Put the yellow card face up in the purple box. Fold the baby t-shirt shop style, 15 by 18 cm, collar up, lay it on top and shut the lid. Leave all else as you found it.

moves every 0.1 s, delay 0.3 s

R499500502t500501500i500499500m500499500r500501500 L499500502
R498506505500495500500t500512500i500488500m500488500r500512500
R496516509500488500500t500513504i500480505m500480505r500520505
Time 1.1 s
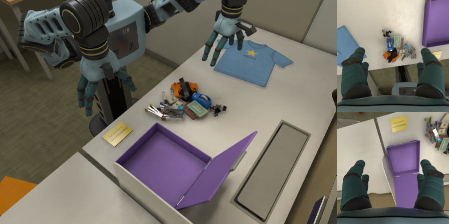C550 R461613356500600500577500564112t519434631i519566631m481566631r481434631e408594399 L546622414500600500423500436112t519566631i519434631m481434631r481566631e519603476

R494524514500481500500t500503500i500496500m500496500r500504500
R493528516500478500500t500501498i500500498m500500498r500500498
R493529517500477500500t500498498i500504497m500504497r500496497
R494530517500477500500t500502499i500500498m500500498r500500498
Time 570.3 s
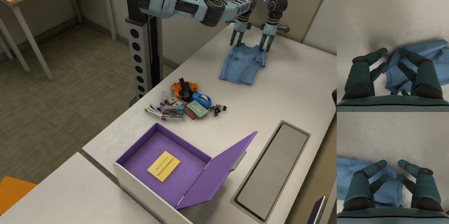C550 R595696538493600498534505594025t519479631i519520631m481521631r481479631e544625487 L633696525498599485455485412026t519522631i519480631m481479631r481521631e601623601

R499498502 L500498502m500499500
R499498502 L500498502
R499498501 L500498502
hold
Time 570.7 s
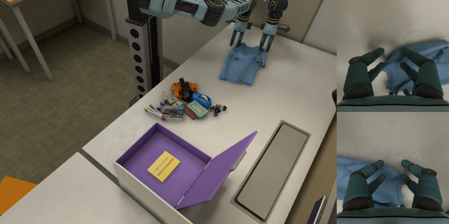C550 R595696538493600498534505594035t519474631i519525631m481526631r481474631e544625488 L633695526498599485455485412035t519525631i519475631m481474631r481526631e601623601

L499499501
hold
hold
hold
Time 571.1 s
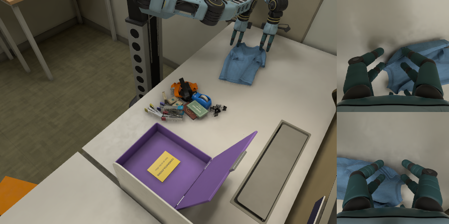C550 R595695539493600498534505594036t519474631i519526631m481526631r481474631e544625489 L633695526498599485455485412036t519526631i519474631m481474631r481526631e601623602

hold
hold
L499499500
R498499499
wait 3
R499488499501498499500 L499487499501497499500
R498475499503495499500 L499475499502495499500
R498466498504493498500 L499466498503493499500
R497465496505492498500 L498465497503492500500
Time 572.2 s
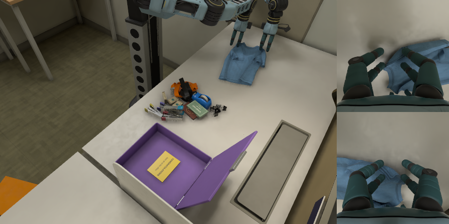C550 R595695539493600498534505594036t519474631i519526631m481526631r481474631e544625488 L634695527498599485455485412036t519526631i519474631m481474631r481526631e601623602

R494473488505489500500 L495472495504488503500
R491482478506485501500 L493480493505484505500
R488489470506481502500 L491486491506480506500
R486492466506480503500 L491489490506479507500
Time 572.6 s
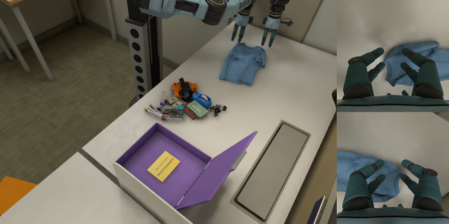C550 R595686539495600501527500596036t519474631i519526631m481526631r481474631e545621483 L634686526500599487461488409036t519526631i519474631m481474631r481526631e602619602

R486492466506479503500 L490489490506478507500
R486492466506480503500 L490489491506478507500
R486492467506479503500 L490489491506478507500
R486493466506479503500 L490490491506479507500
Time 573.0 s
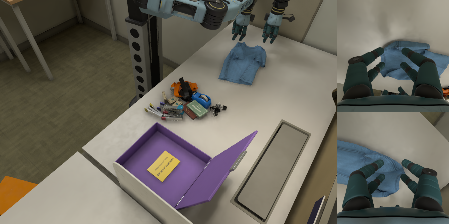C550 R592681530493600507508494600036t519474631i519526631m481526631r481474631e543620470 L631680524495600493482492402036t519526631i519474631m481474631r481526631e603617598

R487493466507479503500 L490490491506479507500
R487493467507480503500 L491490491506478507500
R487492467506480503500 L491490491506478507500
R487494467506480503500i500499500 L490491491507479507500
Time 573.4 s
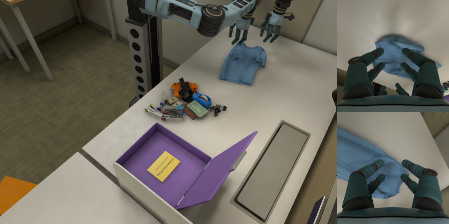C550 R587678519487599512483486598036t519474631i519526631m481526631r481474631e539620459 L628677521488599498508499400036t519526631i519474631m481474631r481526631e603616592

R489498468507481504500t500505499i500492498m500492498r500508498 L483497489508480507500t500495499i500508499m500508499r500492499
R493505468508482504500t500503500i500497500m500497500r500503500 L477504487510482507500t500497500i500503500m500503500r500497500
R495509469509483505500t500507498i500490497m500489497r500511497 L472509485511483508500t500493498i500511497m500510497r500490497
R496511469509484505500t500500501i500501501m500501501r500499501 L470511485512484508500t500500501i500499501m500499501r500501501
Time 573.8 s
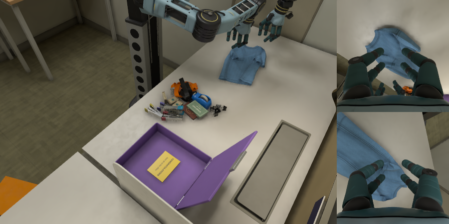C550 R583676507481597516461478589036t519474631i519526631m481526631r481474631e534620450 L625674518480598501533508406036t519526631i519474631m481474631r481526631e603616587

R496511469510484505500t500499501 L469511485512483508500i500498501m500498501r500502501
R496511469509484505500 L469511485512483507500t500503501
R496512470509484505500 L470511485512483507500
R496512470509484505500 L470512485511484507500
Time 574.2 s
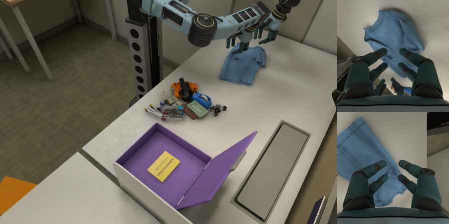C550 R581678497472594521445466577023t519479630i519519630m481519630r481481630e530622446 L617676513470595508551523417023t519520630i519481630m481481630r481519630e602617579

R497511470509484505500 L470512485511484508500
R497511470509484505500 L470512486511484508500
R497511471509483505500 L470511486512483508500
R497511471509483505500 L470512486512483507500
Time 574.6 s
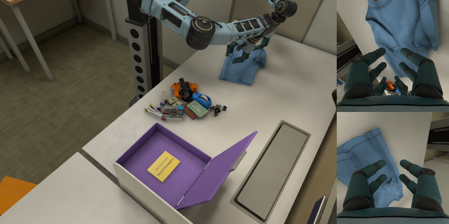C550 R580682486462589526435455561029t519477631i519523631m481523631r481477631e529624445 L606680508460591514564538433030t519523631i519478631m481477631r481523631e599620571

R497511471509483505500 L470511485511483507500
R496510472509485505500 L472511487511484507500
R497507481506489503500 L480507491507489505500
L489504496
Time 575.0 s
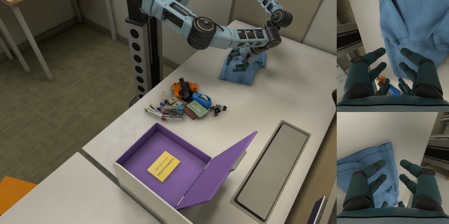C550 R579686476451583527428444541029t519477631i519523631m481523631r481477631e531625448 L596684503449584517571553453030t519523631i519477631m481477631r481523631e596624563

hold
hold
L499499501500500500500
L499499501
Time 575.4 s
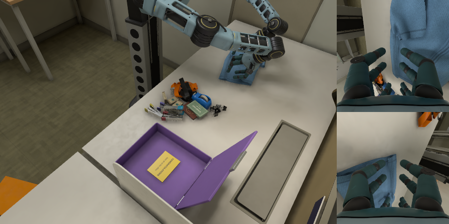C550 R578689468444578527426438526029t519477631i519523631m481523631r481477631e534626453 L589687499441579517573561469030t519523631i519477631m481477631r481523631e592627559

hold
hold
R498499502
hold
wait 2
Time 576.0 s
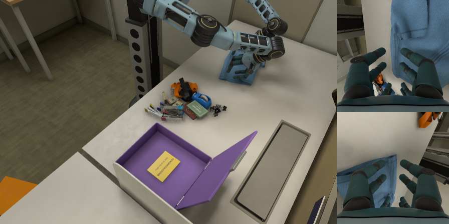C550 R578689468444579526425438526029t519477631i519523631m481523631r481477631e534626454 L588687499441579517573561469030t519523631i519477631m481477631r481523631e592627559

Rt500501500i500499500m500499500r500501500 Lt500499500i500501500m500501500r500499500
R497501501t500505498i500493498m500493498r500507498 L498501502t500494499i500509498m500508498r500492498
R496502502t500501500i500499500m500499500r500501500 L497504502t500499500i500501500m500501500r500499500
R495504502500500501500 L496505503501500501500t500493498i500510497m500510497r500490497
R495504503t500499501m500502501r500498501 L496506502t500501501i500497501m500498501r500502501
R495505502i500501500 L495506502
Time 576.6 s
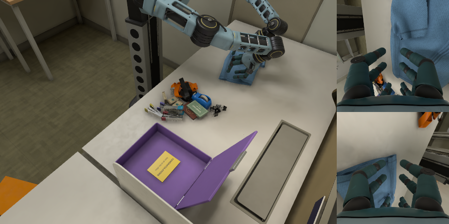C550 R578689468444579526425438526026t519479631i519521631m481521631r481479631e534626453 L588687499441579517573561469026t519522631i519479631m481479631r481521631e592627559

R495504503500499501500 L496506503501500500500
R495504502 L496506503t500501500
R495504503 L496505503501500500500i500499500
R495505503500500501500 L496505503
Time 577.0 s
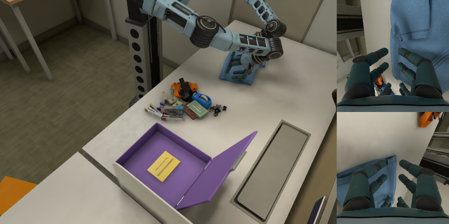C550 R577691469443578526426438526026t519479631i519521631m481521631r481479631e534627453 L587689499440578518572562470022t519520631i519481631m481482630r481518631e592628559

R495505502 L496505503501500501500
R495504502500500501500 L496506503
R495504502 L496506502
R495504502 L495506502501500500500
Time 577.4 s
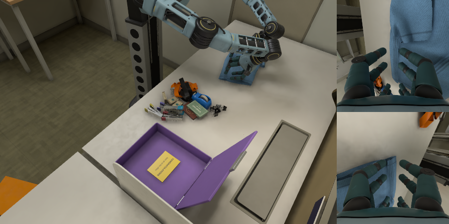C550 R575692470442577526426437525026t519479631i519521631m481521631r481478631e533628453 L586691500440578519572563470025t519521631i519479631m481480631r481520631e591630559

R495504502500500501500 L495506502
R495504502 L496505503
R496504502 L497505503
R496504502 L497505502
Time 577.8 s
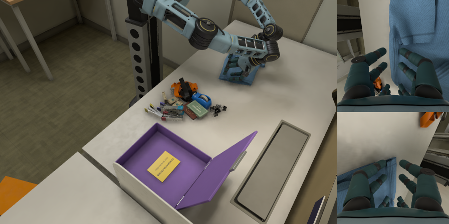C550 R574694470442577526427436525026t519479631i519521631m481521631r481478631e533629453 L585693501439577520571564471025t519521631i519479631m481480631r481520631e591631559

R497504502 L497505502
R496503502 L496503502
R494501503 L495501503
R493500503 L494500504
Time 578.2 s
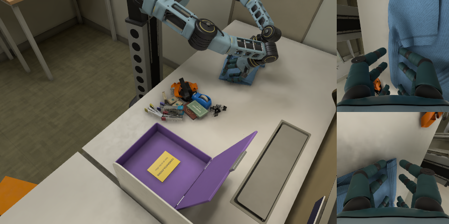C550 R573696471441576526428436525026t519479631i519521631m481521631r481478631e532630453 L584696501439577520571564472025t519521631i519479631m481480631r481520631e590632559

R492499503 L493500504
R492499503 L492499503
R492499503 L492499503
R492500503 L493499503
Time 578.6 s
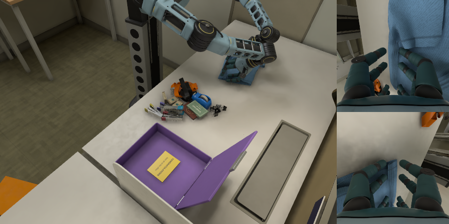C550 R572697471441576526428436525026t519479631i519521631m481521631r481478631e531631452 L583696502439577520571564472025t519521631i519479631m481480631r481520631e591632560

R493500503 L493500504
R493499503 L493500504
R493499503 L493500504
R494499502 L495499503
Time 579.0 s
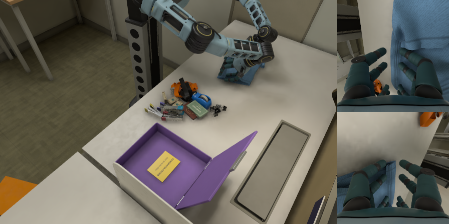C550 R569697472441577526428436525026t519479631i519521631m481521631r481478631e529631449 L581696503439577520572564472025t519521631i519479631m481480631r481520631e591633562

hold
hold
hold
R498499501 L498499501
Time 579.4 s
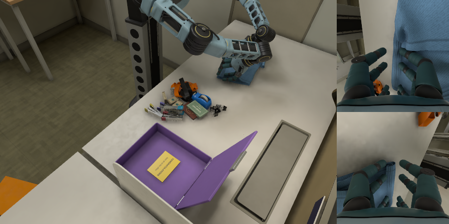C550 R567697473441576526428436525026t519479631i519521631m481521631r481478631e527631447 L579697504439577520572564472025t519521631i519479631m481480631r481520631e592633564

R497498501 L497498501
R497497502 L497497502
R496496502 L497496502
R496496502 L496496502
R495496502 L495496502
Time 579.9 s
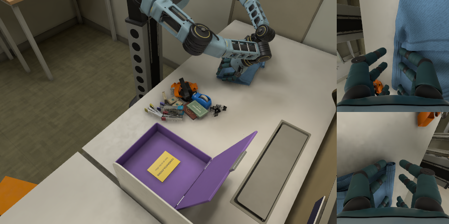C550 R567697473441576526428436525026t519479631i519521631m481521631r481478631e527631447 L578696504439577520571564472025t519521631i519479631m481480631r481520631e592633564

R494496502 L494496503
R494495502 L495496503
L496497502
hold
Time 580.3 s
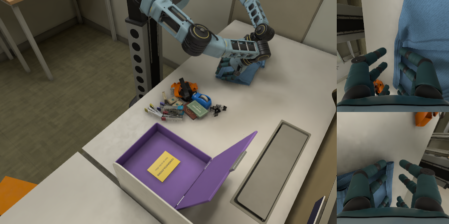C550 R566695473441576526428436525026t519479631i519521631m481521631r481478631e526631445 L577695504439577520572564471025t519521631i519479631m481480631r481520631e593633565

R499499501 L498499501
hold
L499499501
hold
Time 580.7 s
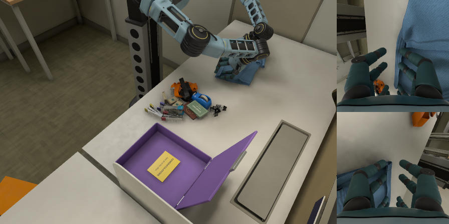C550 R565694474441576526428436525026t519479631i519521631m481521631r481478631e525631444 L576694505439577520572564472025t519521631i519479631m481480631r481520631e593633566

hold
R500501500 L504501498
R501502500 L509502496
R501503500 L508503496
R500503500 L504504498500500500500
R499503500 L500504500
R498503501 L499504502
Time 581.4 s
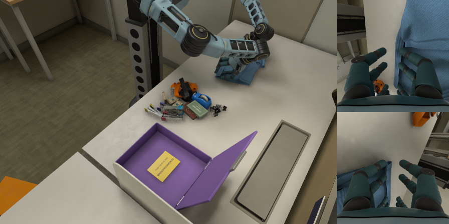C550 R565695474441576526428436525026t519479631i519521631m481521631r481478631e525631444 L577695504439577520571564472025t519521631i519479631m481480631r481520631e593633565

R497502502 L497503502
R496501502 L496502503
R494500502 L494500503
R494499503 L494499503
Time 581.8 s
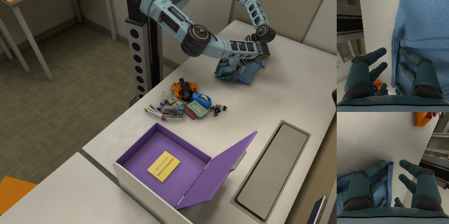C550 R565696473441576526428435525026t519479631i519521631m481521631r481478631e526631445 L578696503439577521571564472025t519521631i519479631m481480631r481520631e592633563

R494499503 L494499503
R494499503 L494499503
R494500503 L494500504
R494500503 L494500503
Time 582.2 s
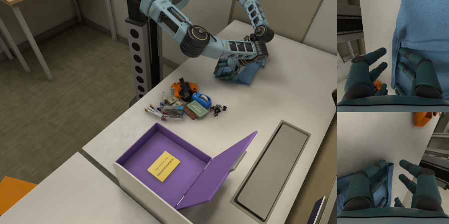C550 R564696474441576526428436525026t519479631i519521631m481521631r481478631e524631444 L577697504439577520571564472025t519521631i519479631m481480631r481520631e592634565

R495499502
L497499502
hold
L499499501
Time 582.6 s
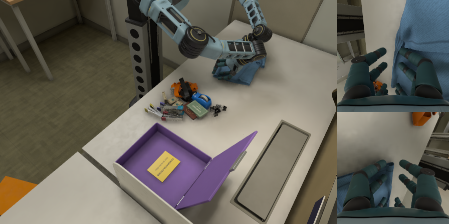C550 R562696475441576526428436525026t519479631i519521631m481521631r481478631e523632443 L575697505439577520571564472025t519521631i519479631m481480631r481520631e593634566

hold
hold
R498500501497500494500t500495500i500505500m500505500r500495500 L498500501498500494500t500505500i500495500m500494500r500506500
R496501502495500488500 L496501502495500488500
R494501502494500483500r500496500 L495501503493500483500
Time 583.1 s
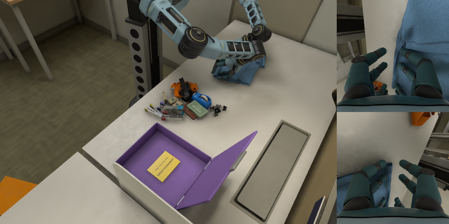C550 R561696475441576526428436525026t519479631i519521631m481521631r481478631e523632442 L575697505439577520571564472025t519521631i519479631m481480631r481520631e593634566

R494501503494500481500 L494501503493500482500t500504500m500498500
R494501502494500481500 L494501503493500482500t500504500e509489514
R495502502494500481500 L495501503493500482500r500502500
R495502502494500482500 L495502503492500482500t500503501
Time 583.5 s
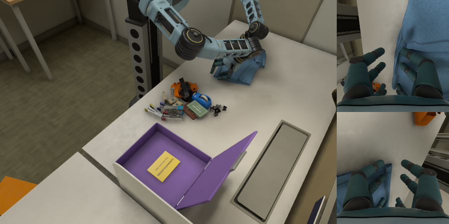C550 R561697475450584522421445527034t519475631i519525631m481526631r481475631e519631438 L574697505448584517578554469033t519523631i519475631m481475631r481524631e595633570

R494502502495500482500t500505500i500494500m500494500r500505500 L494502502493500483500t500496501i500505500m500505500r500495500
R496501502496500486500i500490500 L496501502494500487500t500490500r500493500
R499501501497500491500t500506500i500495500r500505500 L499501501496500492500t500495500i500505500m500505500r500495500
R502501501498500495500t500506500i500495500m500494500r500505500 L502501500498500495500t500494500i500505500m500505500r500495500
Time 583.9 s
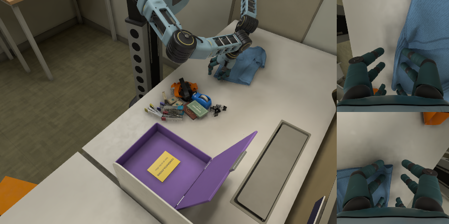C550 R559698476470594515411467531035t519474631i519526631m481526631r481475631e510629432 L573698506468594509588533465036t519526631i519474631m481474631r481526631e598629575

R502501501499500496500t500503500i500499500m500497500r500503500 L503502500498500496500t500497500i500505500m500505500r500495500
R502502500499500496500t500505498i500491497m500491497r500508497 L502502500499500497500t500495498i500507498m500507498r500493498
R502501500499500497500t500505500i500496500m500495500r500505500 L501501500499500497500t500488495i500518493m500518493r500482493
R501501500499500498500i500496500m500496500 L501501500t500482492i500526487m500526487r500474487
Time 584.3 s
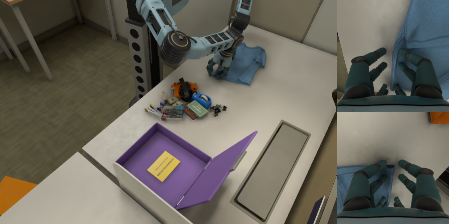C550 R559699476483598511407480532022t519481631i519519631m481520631r481480631e506628429 L573698506480598504591520464023t519519631i519480631m481480631r481520631e599628577

Rt500503501i500498501m500497501r500502501 Lt500484493i500523488m500523488r500477488
R501501501t500505500i500497501m500496501r500504501 L501501501m500519490r500481490
Rt500505500i500496501m500496500r500504500 L501500501t500490496i500516492
Rt500505500i500496500m500495500r500505500 L501500501
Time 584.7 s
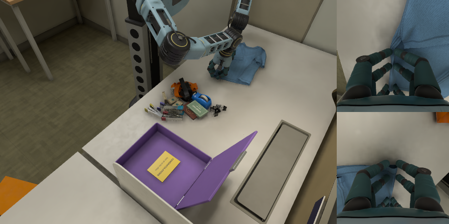C550 R560699476486599510407484532011t519487631i519514630m481514631r481486631e505628429 L573699506484599503592516463000t519507627i519495626m481492628r481508627e599627577

R500500501t500505500i500495500m500495500r500505500 L501500500t500489495m500520489
Rt500505500i500495500m500495500r500505500 Li500517491r500480489
Rt500506500i500495500m500495500r500505500 Lm500521489
Ri500494499m500493499r500506499 Li500517490
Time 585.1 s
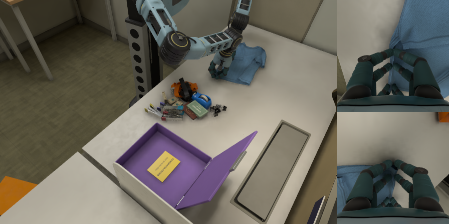C550 R560700476487599510407484532002t519492631i519510631m481509631r481490631e506628429 L574699506484599503592516463000t519506628i519496627m481492628r481507628e599627577

Rt500505499i500493499m500492499r500507499 Lt500488495
Ri500495498m500494498r500505498
Rt500512494i500483492m500483491r500516492 Lt500488494r500479488
Rt500519490i500473485m500473484r500527485 Lt500487494i500518490m500521488
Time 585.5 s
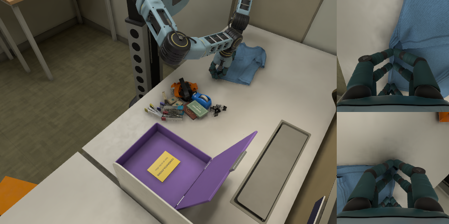C550 R561699476487599510407484532000t519496633i519508633m481508633r481492632e506628429 L574700505484599503592516463000t519506628i519496627m481492628r481508628e599628577

Rt500522486i500468479m500468478r500532479 Lr500478488
Rm500468479
Rt500521487 Li500519489m500522488
hold
Lt500487493
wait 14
R500495501 L500494501
R500490501 L501489501
R502486500501500503500 L502486500501500502500
R504485499502500506500 L503486500502500506500
R505485499503500509500r500531480 L504486498503500508500
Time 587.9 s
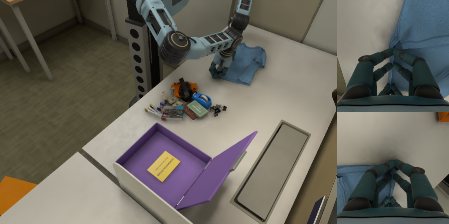C550 R561699476487599510407484532000t519498631i519508633m481507633r481492633e506628429 L574699505484599503592516463000t519505628i519495628m481492629r481508629e599627577

R505486499503500509500 L505487498503500509500
R503490499502500507500 L503491499
L501495500501500503500
hold
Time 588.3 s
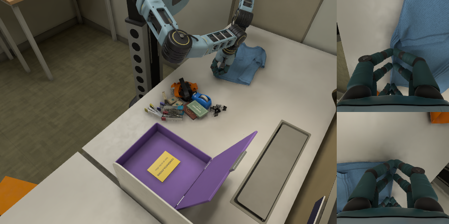C550 R562695475481598512408478531000t519498631i519508633m481507633r481492632e508627430 L575694505479598505591522464000t519505628i519495628m481492629r481508629e600626577

hold
hold
Rr500531480
hold
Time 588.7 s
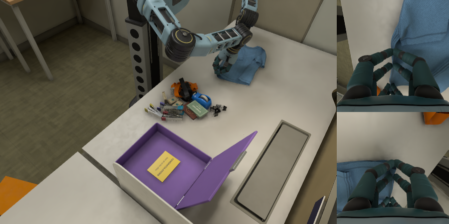C550 R562692475475596514409472531000t519498631i519508633m481507633r481492632e510626431 L576692505473596507589527464000t519505628i519495628m481492629r481508629e599626576

R500500501
hold
hold
hold
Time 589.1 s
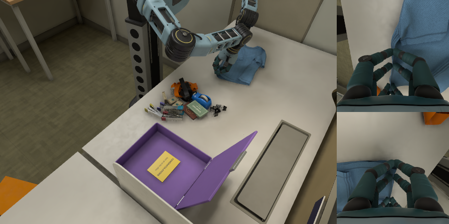C550 R562692475475596514409472531000t519498631i519508633m481507633r481493632e510626431 L576692505473596507589527464000t519505628i519495628m481492629r481508629e599626576

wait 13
R504496498501501503500 L506495498501501503500
R509493496502501505500 L512490495502501505500
R513491494502501507500 L517486493502502506500r500478487
R514491494503501508500 L518486492502502506500
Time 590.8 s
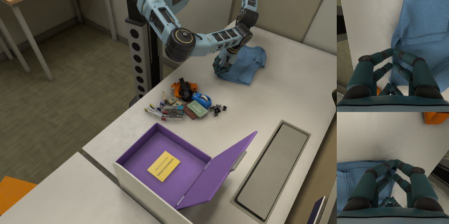C550 R563692475475596514409472531000t519498631i519508633m481506632r481492632e510626431 L576692505473596507589527464000t519505628i519495628m481492629r481508629e599626576

R512494496502501507500 L516491493502502505500t500501502i500498503m500495502r500505502
R507496498
Lt500499502
R500499500 Lt500497501i500503501
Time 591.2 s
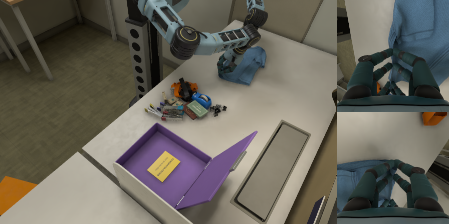C550 R567690473467593517412463531000t519498631i519508633m481506632r481492632e515626433 L582688502467594510586534463000t519505629i519495628m481492629r481508629e599624573

Lt500496500r500502501
Lt500494500i500505500
Lt500497499i500503499m500502500r500499500
Lt500495497i500507496m500506498r500495498
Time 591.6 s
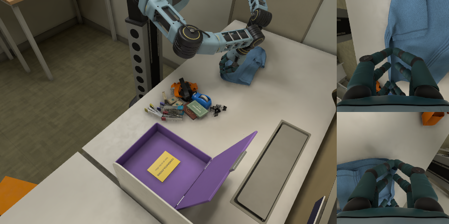C550 R568689473465592518413461531000t519498631i519508633m481506632r481492632e517625435 L583688501465593511585536463000t519506632i519493631m481488631r481512630e598624571

Lt500496497i500509496r500494498
Li500508497
L498500501499500499500t500499499i500505498m500501500r500499500
L495501502498499497500t500507499i500495499m500493501r500506501
L492501503496499495500t500515500i500487500m500487502r500512502
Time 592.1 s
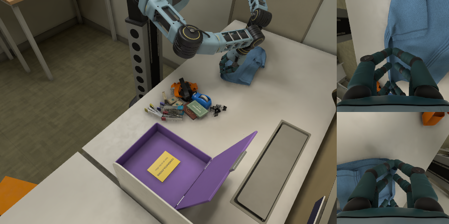C550 R568689472465592518413461531000t519498631i519508633m481506632r481492632e517625435 L583688501465593511585536463000t519505631i519493632m481492630r481509630e598624571

L490502504496499494500t500515500i500484500m500487502r500513502
R499499501 L490502504496499494500i500488500m500491501
L490502503496499494500i500494500r500505500
L490507503496499496500
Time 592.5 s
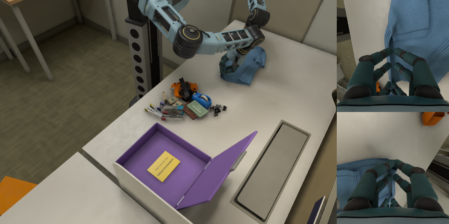C550 R568689472465592518413461531000t519498631i519508633m481506632r481492632e517625435 L582688501468594509587533463007t519512631i519489631m481487630r481513630e599624572

L488516503
L489519504
L493517503
L496512502
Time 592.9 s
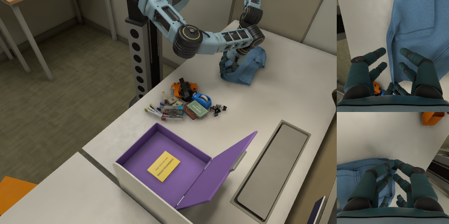C550 R568689472465592518413461531000t519498631i519508633m481506632r481492632e517625435 L579689502475597504589525462028t519522631i519478631m481479631r481521631e600624576

L498510501t500498500i500502500m500502500r500499500
L499508501t500495500i500506500m500506500r500495500
L499505501t500495500
L499503501t500495500i500506500m500506500r500495500
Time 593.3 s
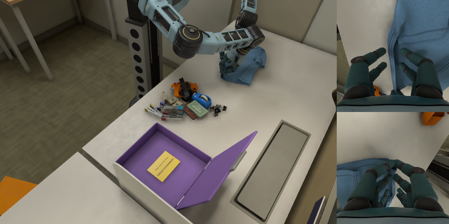C550 R568689472465592518413461532000t519498631i519508633m481506632r481492632e517625435 L577695503475597503589525462028t519522631i519478631m481478631r481522631e599627576

L498502501t500499500i500502500m500502500r500499500
Lt500494498i500509497m500509497r500491497
Lt500499500i500502500m500502500r500499500
Lt500493498i500510496m500510496r500490497
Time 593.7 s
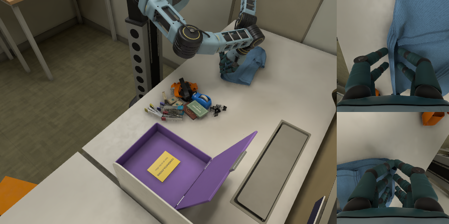C550 R568689472465592518413461531000t519498631i519508633m481506632r481492632e517625435 L576698503475597503589525462017t519517631i519484631m481484631r481517631e599628576

Lt500488495i500518491m500518491r500483492
Lt500497501i500503501m500503501r500498501
L499500501t500503502i500495502m500496502r500504502
Lt500496499i500506498m500507498r500493498
